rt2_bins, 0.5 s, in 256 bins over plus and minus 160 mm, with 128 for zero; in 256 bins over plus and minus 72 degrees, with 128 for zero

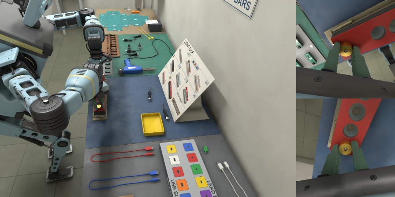R 378 -288 67, 0 0 -100, 93 37 0, 23. L 417 -10 66, 0 1 -100, -74 -67 0, 23. Base. Camera 364 -1052 770, 25 71 -66, 95 -30 4

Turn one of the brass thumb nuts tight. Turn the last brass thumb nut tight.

0 128 127 128 127 128 16 226 128 128 128 127 129 16 225 128 128 128
